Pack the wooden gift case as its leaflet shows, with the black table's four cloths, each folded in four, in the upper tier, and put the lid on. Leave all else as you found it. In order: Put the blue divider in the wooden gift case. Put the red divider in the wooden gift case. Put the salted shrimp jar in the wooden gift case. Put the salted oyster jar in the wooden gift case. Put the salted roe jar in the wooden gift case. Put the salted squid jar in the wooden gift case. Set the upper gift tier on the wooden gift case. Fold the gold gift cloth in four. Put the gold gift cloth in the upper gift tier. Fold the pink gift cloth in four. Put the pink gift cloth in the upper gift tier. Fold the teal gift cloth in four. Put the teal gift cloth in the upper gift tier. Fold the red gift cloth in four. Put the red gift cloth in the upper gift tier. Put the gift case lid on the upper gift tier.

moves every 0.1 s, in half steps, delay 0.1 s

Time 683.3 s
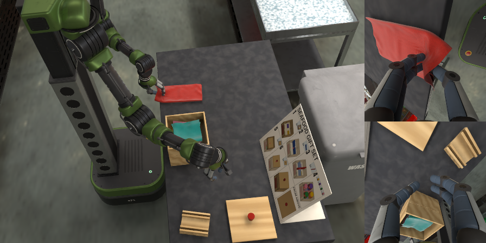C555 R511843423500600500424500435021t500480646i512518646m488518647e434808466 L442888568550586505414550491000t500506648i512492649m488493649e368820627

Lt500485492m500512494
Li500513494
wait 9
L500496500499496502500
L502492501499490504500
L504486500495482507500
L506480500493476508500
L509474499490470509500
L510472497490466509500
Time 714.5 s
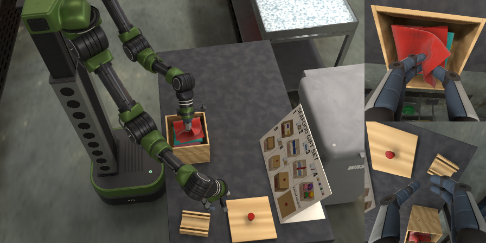C555 R510843390500600500410500456021t500480646i512518646m488518647e439795448 L482849485499600500510500401000t500505647i512493648m488494648e423804567

L498504499
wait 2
Li500511495m500510495
Lt500501499i500498500m500497500
L497496501t500529502i500473502m500477502
Lt500550500i500457501m500453500
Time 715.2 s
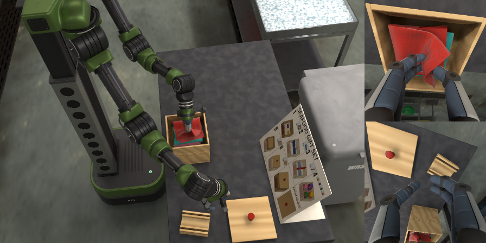C555 R510843390500600500410500456021t500480646i512518646m488518647e439795449 L482851484500600500511500401000t500505646i512493648m488493648e423803567

Li500462500m500458499
Lt500528497i500472497m500471497
Lm500487497
Li500492498
Lt500502499
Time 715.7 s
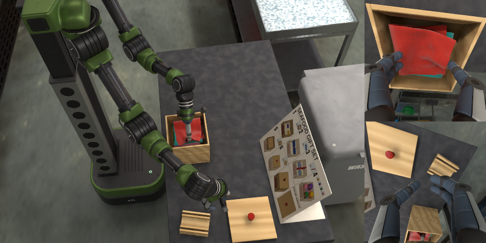C555 R510843390500600500410500456021t500480646i512518646m488518647e439795448 L482851484500600500511500401092t500556646i512446647m488446647e423803567

L497496501m500499500
L497494501
L497492501
L497492503
hold
L499494504
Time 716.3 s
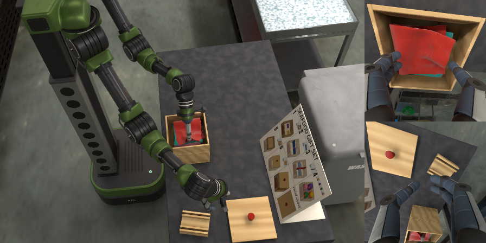C555 R510843390500600500410500456021t500480646i512518646m488518647e439795448 L482850484500600500511500401096t500557645i512444647m488444647e423803567

hold
hold
L497496501
L498496499
L498494499
L498494499
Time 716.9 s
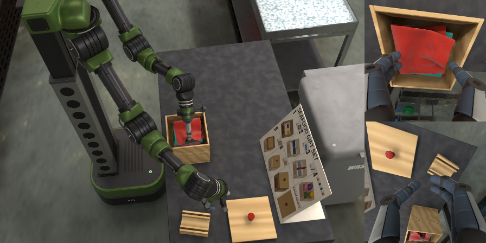C555 R510843390500600500410500456021t500480646i512518646m488518647e439795449 L482849484500600500511500401096t500557645i512444647m488444647e423803567

L498494499
L496496499
L496496499
L498496499
L498496499
